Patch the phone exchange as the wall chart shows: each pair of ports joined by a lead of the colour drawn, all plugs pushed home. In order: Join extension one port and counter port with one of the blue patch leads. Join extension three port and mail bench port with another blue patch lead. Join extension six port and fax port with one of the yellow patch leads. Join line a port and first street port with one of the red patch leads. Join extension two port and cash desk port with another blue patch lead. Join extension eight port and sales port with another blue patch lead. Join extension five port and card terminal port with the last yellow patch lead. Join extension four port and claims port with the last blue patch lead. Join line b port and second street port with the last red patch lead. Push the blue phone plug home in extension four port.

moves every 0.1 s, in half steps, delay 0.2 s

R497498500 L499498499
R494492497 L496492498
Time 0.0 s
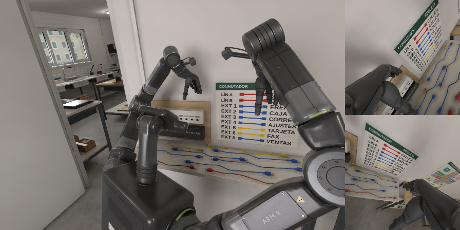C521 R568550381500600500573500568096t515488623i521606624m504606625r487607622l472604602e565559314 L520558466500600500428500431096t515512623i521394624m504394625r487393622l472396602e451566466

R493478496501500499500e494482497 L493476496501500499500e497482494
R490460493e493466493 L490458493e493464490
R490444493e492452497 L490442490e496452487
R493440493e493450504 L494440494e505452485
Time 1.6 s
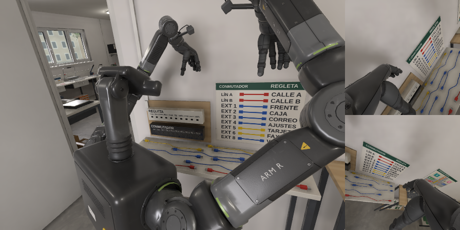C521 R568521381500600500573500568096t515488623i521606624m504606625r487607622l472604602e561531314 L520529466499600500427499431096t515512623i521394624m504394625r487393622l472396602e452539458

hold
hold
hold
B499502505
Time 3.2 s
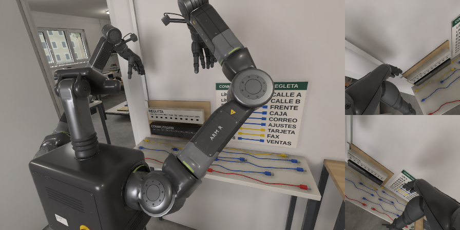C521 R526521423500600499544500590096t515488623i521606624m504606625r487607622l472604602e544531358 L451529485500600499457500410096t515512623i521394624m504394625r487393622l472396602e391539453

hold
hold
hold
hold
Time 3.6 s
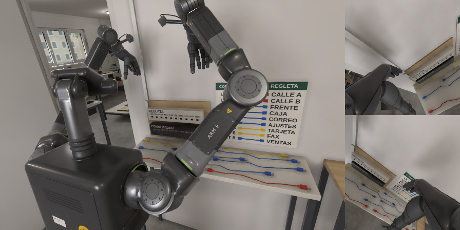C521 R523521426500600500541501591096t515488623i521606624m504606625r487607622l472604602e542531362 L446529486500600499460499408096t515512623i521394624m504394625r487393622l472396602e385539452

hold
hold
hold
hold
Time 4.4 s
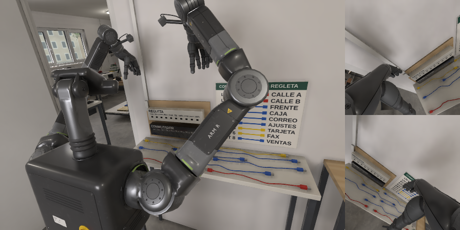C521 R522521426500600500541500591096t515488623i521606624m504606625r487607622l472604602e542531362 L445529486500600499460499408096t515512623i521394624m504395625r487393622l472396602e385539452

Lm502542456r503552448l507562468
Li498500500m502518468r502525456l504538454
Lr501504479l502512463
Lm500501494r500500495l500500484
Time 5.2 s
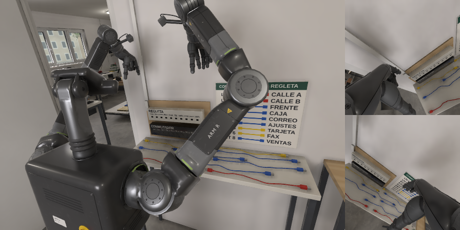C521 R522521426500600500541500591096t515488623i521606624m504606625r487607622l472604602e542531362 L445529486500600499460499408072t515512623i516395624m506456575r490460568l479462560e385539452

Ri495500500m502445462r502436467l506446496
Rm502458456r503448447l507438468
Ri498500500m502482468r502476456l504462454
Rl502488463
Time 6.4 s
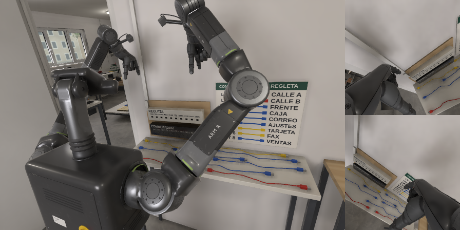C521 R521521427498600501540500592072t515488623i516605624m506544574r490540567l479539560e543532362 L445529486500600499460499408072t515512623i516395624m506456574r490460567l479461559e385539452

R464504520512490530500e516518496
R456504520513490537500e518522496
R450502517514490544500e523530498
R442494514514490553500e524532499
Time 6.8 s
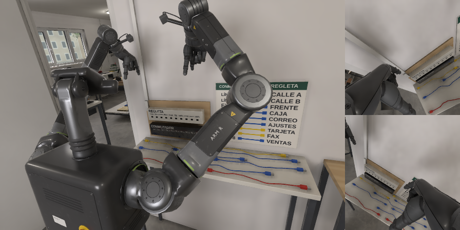C521 R514523432479597508534500594072t515488623i516605624m506544574r490540566l479539560e545534362 L445529486500600499460499408072t515512623i516395624m506456574r490460567l479461559e385539452

R436488508513490560500e526536498
R432480501510488565500e524536496
R435470493505488572500e526542495
R441456484501488582500e527544494
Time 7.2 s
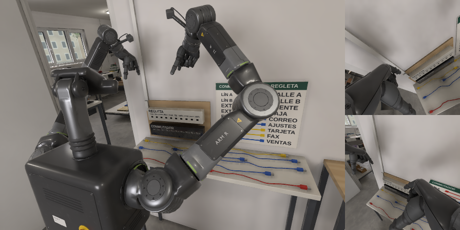C521 R500521435444582514527502596072t515488623i516605624m506544574r490540566l479539560e549540362 L445529486500600499460499408072t515512623i516395624m506456574r490460567l479461559e385539452

R447444476496488589500e529548489
R457434469491488595500e527550488
R471426464483488599500e526550486
R488420464476486603500e524550485
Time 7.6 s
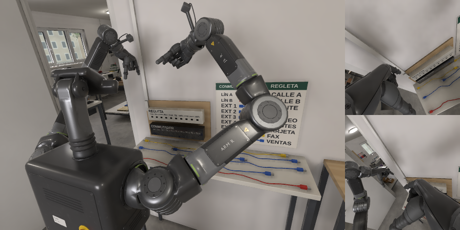C521 R487511432408538507514514598072t515488623i515605624m506544574r490540566l479539560e554549361 L445529486500600499460499408072t515512623i516395624m506456574r490460567l479461559e385539452

R504416466470482605500e522548485
R519422474465480605500e519548488
R532432484459478602500e516544488
R541444500455476601500e513540490
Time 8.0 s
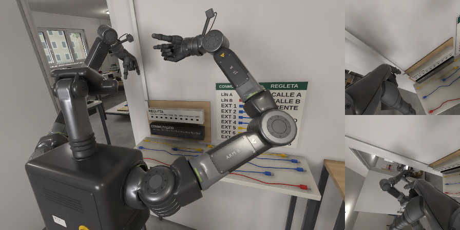C521 R486492425405468497486532594072t515488623i516605624m506544574r490540566l479539560e559558358 L445529486500600499460499408072t515512623i516395624m506456574r490460567l479461559e385539452

R546460517452474601500
R550478535449474598500
R550502552447474595500
R547524563442476593500
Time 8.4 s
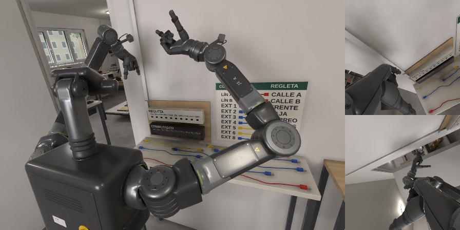C521 R497480426449414505446536576072t515488623i516605624m506544574r490540566l479539560e562566356 L445529486500600499460499408072t515512623i516395624m506456574r490460567l479461559e385539452

R541548572443478588500
R535570577441480586500
R529592580440484585500
R524608574439488581500e497518517
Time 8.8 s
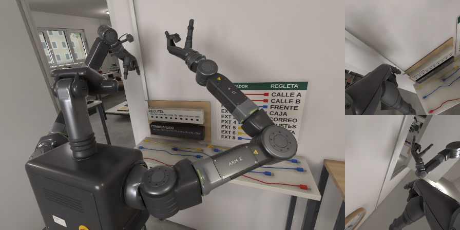C521 R507484439499406533420520556072t515488623i516605624m506544574r490540566l479539560e562571358 L445529486500600499460499408072t515512623i516395624m506456574r490460567l479461559e385539452

R518626566439492578500e498518513
R511638553440498573500e497518514
R505648540439502572500
R498652527440506565500
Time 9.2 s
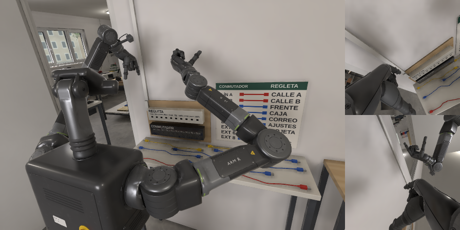C521 R515507456541440569411491545072t515488623i516605624m506544574r490540566l479539560e562576362 L445529486500600499460499408072t515512623i516395624m506456574r490460567l479461559e385539452

R495654513442508561500
R493648498443512554500
R489644483446516548500e495514513
R487636471448518541500
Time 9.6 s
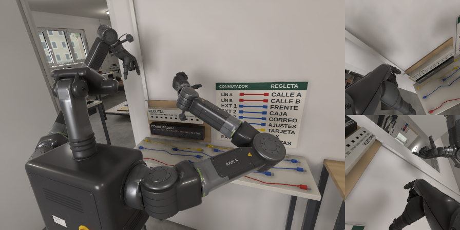C521 R516545462559504580424470558072t515488623i516605624m506544574r490540566l479539560e561582366 L445529486500600499460499408072t515512623i516395624m506456574r490460567l479461559e385539452

R488624462452520537500
R488610456457520530500
R490600452460520524500
R490586452463520519500
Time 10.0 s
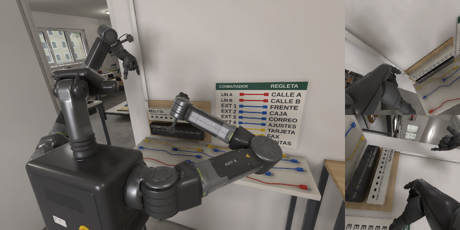C521 R514574456561547564441474576072t515488623i516606624m506544574r490540566l479539560e560585368 L445529486500600499460499408072t515512623i516395624m506456574r490460567l479461559e385539452

R491574450466518516500
R493564452470516512500
R495550457476514509500
R495540463479514507500
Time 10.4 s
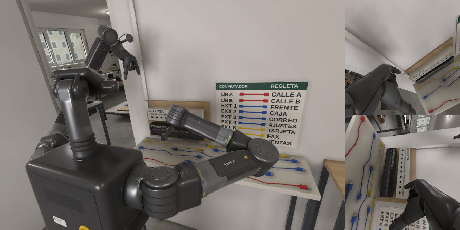C521 R512593445560569541454488588072t515488623i516606624m506544574r490540566l479539560e559588369 L445529486500600499460499408072t515512623i516395624m506456574r490460567l479461559e385539452

R497530470484510504500
R498522477489508503500
R499512484493506501500
R497504491
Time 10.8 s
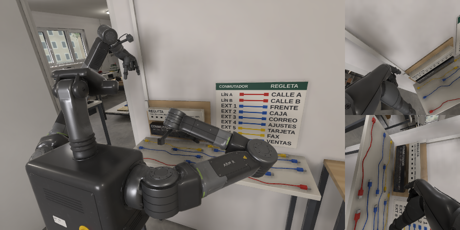C521 R512601438560575527461498592072t515488623i516606624m506544574r490540566l479539560e559590370 L445529486500600499460499408072t515512623i516395624m506456574r490460567l479461559e385539452

hold
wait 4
R497496497
hold
hold
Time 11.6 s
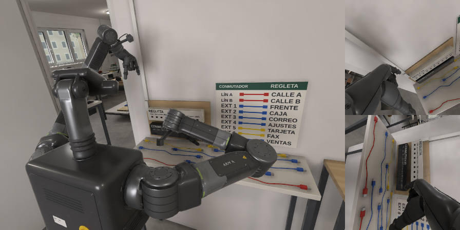C521 R512603436560576524464500593072t515488623i516606624m506544574r490540566l479539560e558590371 L445529486500600499460499408072t515512623i516395624m506456574r490460567l479461559e385539452

hold
R501500501499502501500t500505501i500495501 L497510500501502501500t500495501i500505501e487504504
R501504507499504501500t500511501i500489501 L496528501504504504500t500489501i500511501e473508506
R504512516500508503500t500512501i500489501 L491560505505506509500t500488501i500511501e450518511
R505522526500512503500t500513500i500488500 L490590512510508513500t500487500i500512500e433526511
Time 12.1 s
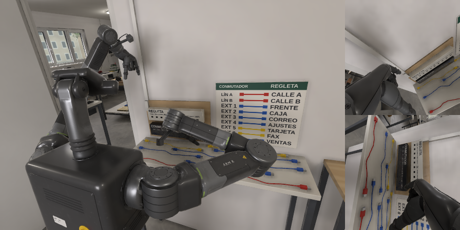C521 R512602436560577523464500593070t515489623i516604624m506544574r490540566l479539560e558590371 L445529486499600500459500409070t515511623i516396624m506456574r490460567l479461559e385539452

R509526533500516503500t500512500i500487500 L488614517512512516500t500488500i500513500e425532511
R510532537500518503500t500513500i500487500 L485634517514514520500t500487500i500513500e433550517
R510532540500520503500t500514500i500487500 L485642517514514520500t500486500i500513500e446564521
R510532540501520504500t500512500i500488500 L487642518514514520500t500488500i500512500e454564519
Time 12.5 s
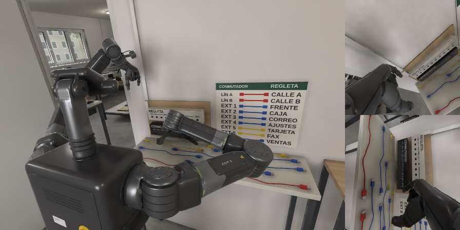C521 R513606440560578519470500595049t515503624i516590625m506544574r490540566l479539560e557592374 L444543488492600506455502410049t515497624i516410625m506456574r490460567l479461559e373544454

R512532538501518504500t500510500i500488500 L487642518514516520500t500490500i500512500
R513532540501518504500t500508500i500494500 L485644517515516522500t500492500i500506500
R513532540501520504500t500507500i500496500 L485644517515514522500t500493500i500504500
R513532540501520504500t500503500i499497500 L487644518516514520500t500497500i499503500
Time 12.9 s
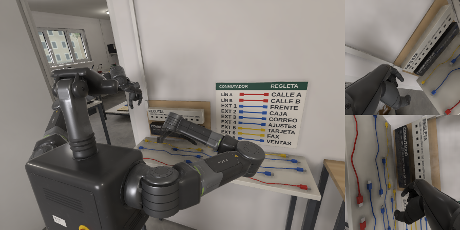C521 R516614449560580510485499599024t515520624i516572625m506544574r490540566l479539560e553596378 L440576493478596518445503417023t515480624i516428625m506456574r490460567l479461559e363556458

R512532538501520504500t500499500i499500500 L487640518515514519500t499500500i499501500
R512534538501522504500t501508498i501491498m500500499r500501499l500501499 L488638517512510519500t500493498i500509498m500500499r500499498l500500499
R512542536501528504500t500502500i500498500m500500501r500501500 L491634517510500516500t500498500i500501500m500500501r500500499l500499500
R512552533498536504500t501507499i501493499m500500499r500500499 L497624517507486513500t501493499i501507499m500500499r500500499
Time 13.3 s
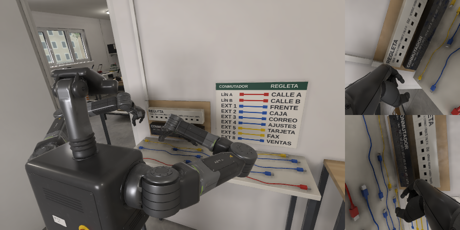C521 R519621457558582502499499600016t515525624i515568625m506544574r490540566l479539560e550599383 L437605498467589531436503423016t515475624i515432625m506456574r490460567l479461559e358570460

R511560526498544504500t499498501i499503501m500500501r500500501 L501602516504472507500t500502501i500497501m500500501r500500501l500500501e549544514
R507558519500546503500 L504578516501462504500e556532513
R504546510500536503500 L504554510499466501500
R503528506501524501500 L503532506500476500500
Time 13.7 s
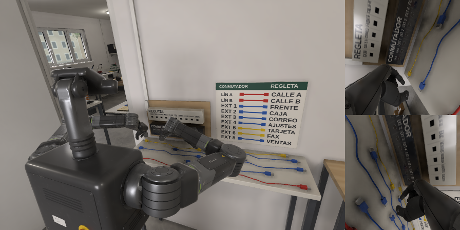C521 R521631464554583487523500597009t516530624i516563625m506543573r490540566l479540559e543604390 L435630502456584532442501418008t515470624i516437625m506457573r490460566l479461559e363582462

R503514500500512500500 L500512500500488500500
hold
hold
R499496499
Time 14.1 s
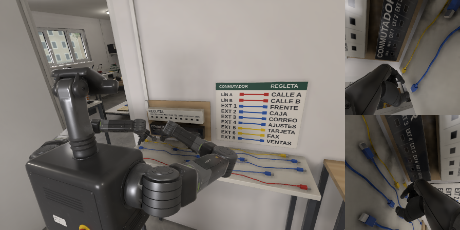C521 R521639466549584477542501591013t515527624i515567625m506543574r490540567l479540559e537608394 L436639503450584523458500409013t515473624i516433625m506457574r490460566l479461560e371586464

hold
hold
hold
L500494497
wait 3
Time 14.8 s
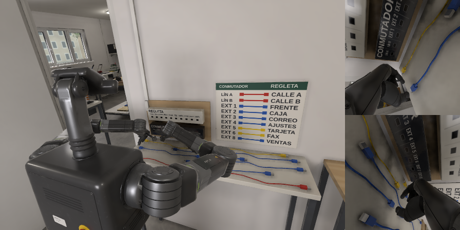C521 R521639466549584477542501591013t515527625i515567625m506543574r490540567l479540559e537608394 L436639503450584523458500409013t515473624i516433625m506457574r490460566l479461560e371586464

R502508496 L500508497500498500500
R502520493 L500520497500496500500
R500534492503500500500 L500534497499496499500
R502538493 L500540497500496497500
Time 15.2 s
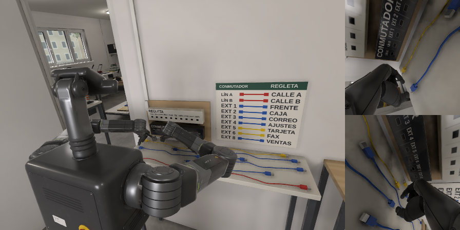C521 R521640465549584477542501591013t515527624i515567625m506543574r490540567l479540559e537608394 L436640503450584522459500409013t515473624i516433625m506457574r490460566l479461560e371586464

R503534494 L500534497
R502524496 L500524497
R500512497 L500510497
L500504497
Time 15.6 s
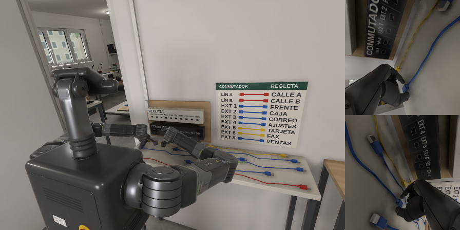C521 R522647464549584478542500591013t515527624i515567625m506543574r490540567l479540559e538612392 L436647503451584521461500408013t515473624i516433625m506457574r490460566l479461560e372590463

hold
Rt502499500 L499504499499500501500
Li499500500
Rt502505500i501495500 Lt501495500i500505500
hold
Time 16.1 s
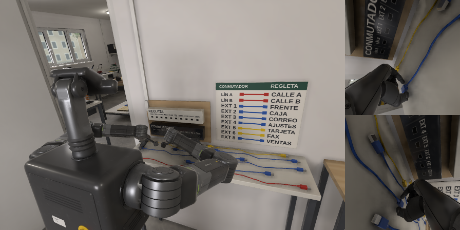C521 R522647464549584478542499591013t514528624i515567625m506543574r490540567l479540559e537613392 L436647503451584521461501408013t514473624i515433625m506457574r490460566l479461560e372591463

L499502499t501494500i501505500
Rt501505500i501493500 Lt501495500i501507500
Rt501505500 Lt501495500i501507500
R499504496t501505500i501492499 L497502497t501493498i501510497r500500499
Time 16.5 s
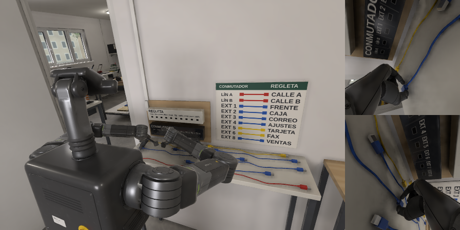C521 R522647465549584478542499591009t514531624i515565626m506543574r490540567l479540559e537612392 L436647503450584521461501408007t514468624i515435626m506457574r490460566l479461560e372591463

R499498496t502515495i503481494m500500498r500500498l500500499 L499496496t503477492i505525490m500500497r500500497l500500498
R499488496t504528488i506468486m500500497r500500497l500500497 L500486494t501484494i503518493l501500497
R496470496t502521492i504477491m500500497l501500497 L502468493t502482494i501518494m500500497r500500497e499482501
R493446496t501512496i502486495m500500497r500500497 L500448492t504479492i497521491m500500497r500500497l501499497e500470503
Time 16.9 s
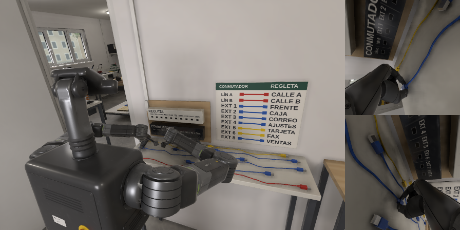C521 R522647465549584478542499591001t515536624i515560626m506544573r490540566l479540559e537612392 L436647503450584521461501408000t515464624i521441626m506456573r490460565l478461559e372591463

R489430491500496500500t501505498i501493498m500500497r500500497l501501498 L499428487500502500500t505485495i500515495m500500497r500500497e493462501
R486422486499492499500i501494498m500500497l500500498 L500422480501508501500t504492497i501508497m500500497r500500497l501500498e489462500
R485424481500480497500m500500497r500500497l500500498 L501424475501520501500t503493498i501507498m500500497r500500497l500500498
R478436480500466497500t501508498m500500497l500500498 L502438468503534503500t502493498i501507498m500500497l500500498
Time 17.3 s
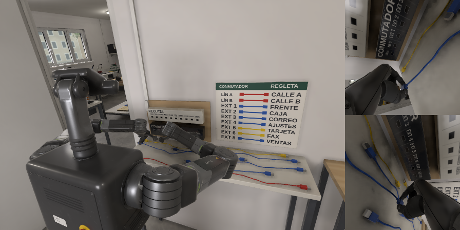C521 R520637464550584479540499592002t515535624i516560626m506544570r490540562l479540555e538609393 L436636501451584522460500408001t515464624i515440626m506456569r490460561l479460555e372586464

R472450477500450494500t501509498i501492498m500500497r500501498e535474473 L504450460506550503500t501492498m500500497r500499498
R467462477502436493500t501510497i502490497m500500497r500501498l500501498e542478460 L508462456507564504500i501508498m500500497l500499499
R464472474502428493500t501511497i502489497m500500497r500501498e547484450 L510472455507572504500t501490497i502510497m500499498r500499499l500499499
R465476472502424493500t501512496i502488496m500501498r500501498 L510474455507576504500t501489497i502511497m500499498r500499498l500499499
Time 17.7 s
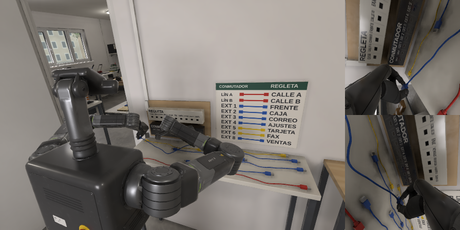C521 R515624460556582494514498599002t515535624i515560626m506544566r490540559l479540553e542603391 L437624495457582537436502423002t516465624i515440626m506456566r490460558l479460553e365579463

R468476475502424493500t501513496i502487496m500501498l500501499 L508476456506576503500t501488496i502512496l500499499
R467476477502424493500i502486495r500501498 L508474456506578503500t501487496r499499499l500499499e423490466
R465484481500424494500t502514495i502485495 L515480461506576503500i502513496m500500499r499499499l500499499
R463494491502426496500t502515495i502484494r499501499 L523486467506574503500
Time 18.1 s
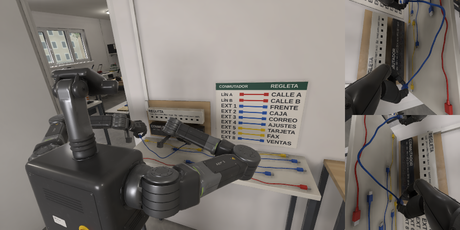C521 R508619457556579525462498592002t515536624i516560626m506545563r490542557l478541552e552600380 L440619487480579558406502466002t516464624i516440626m506455564r490459557l478459552e350578458

R463508502500430497500t502514496i502485495r499501499 L537500478501570501500t501488496r500499499
R462520512500434500500 L550508491500566500500
R467526515500446500500t501513495i502486495 L555518511499554499500t501490496i501511496
R476522515501462501500t501512496i502487496 L553522530497538500500t501490497i501510497
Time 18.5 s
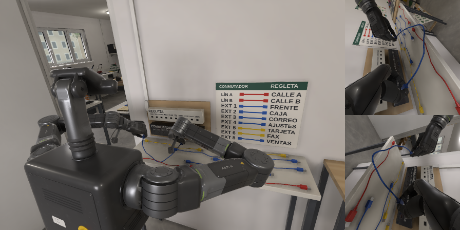C521 R500619456540577550421500562002t515536624i516560626m506545563r490543556l478542551e557599370 L447617481510577563401500516002t516464624i516440626m506455563r490458556l478458551e341576453

R484514510501476501500t501510496i502488496 L550526547497522500500t501491497
Rt501509497i501490497 L547528561497510500500t501487496i502512496e555508525
R497500500t501505498i501494498 L541530566496504501500t501486495i502514495e559510524
Rt501506498m500500502r500500502l501499501 L537526565496502501500i502513495e552514520
